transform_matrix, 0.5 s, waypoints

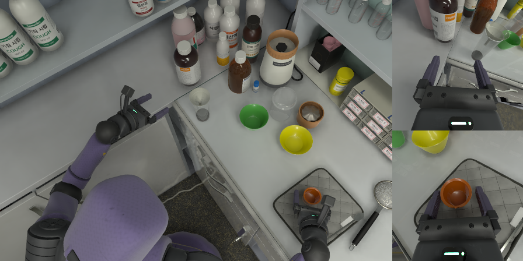R 316 -408 23, 87 0 -49, 0 -100 0, 68. L 491 81 113, 79 -49 -37, -51 -86 4, 68. Camera 76 -211 923, 39 17 -90, 21 -97 -9
right matrix: 0.493 0.000 0.870 0.316 -0.002 -1.000 0.001 -0.408 0.870 -0.002 -0.493 0.023; gripper: 0.068
left matrix: 0.335 -0.514 0.790 0.491 -0.156 -0.857 -0.491 0.081 0.929 0.042 -0.367 0.113; gripper: 0.068

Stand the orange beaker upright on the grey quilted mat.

right matrix: 0.494 -0.001 0.869 0.293 -0.001 -1.000 0.000 -0.408 0.869 -0.001 -0.494 0.044
left matrix: 0.335 -0.514 0.790 0.491 -0.155 -0.857 -0.491 0.081 0.929 0.042 -0.367 0.113
